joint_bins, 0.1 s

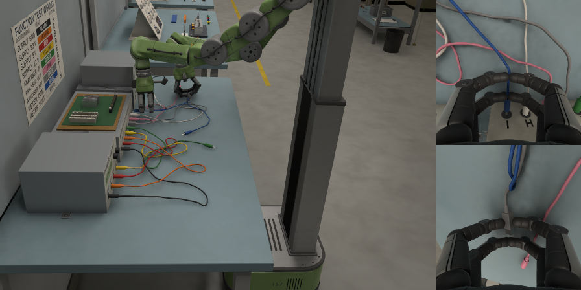R joints 4 -7 26 79 117 142 113, 407 -249 6, -21 -11 -97, 97 10 -22, 9, tips 17 -12 130, 18 14 131, -18 5 130, -18 -5 130. L joints -24 43 -4 50 138 116 77, 570 -1 31, -7 10 -99, -3 99 10, 0, tips 18 8 132, 18 -6 132, -18 -9 130, -18 8 130. Torso joints 819. Base. Camera 411 1590 781, -7 -87 -49, -100 5 5

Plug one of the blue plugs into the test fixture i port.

128 128 128 128 128 128 128 0 128 128 128 128 128 128 128 128 128 128 128 128 128 131 127 124 129 126 129 0 128 128 127 128 129 127 128 129 127 128 127 127 128 128 128 128
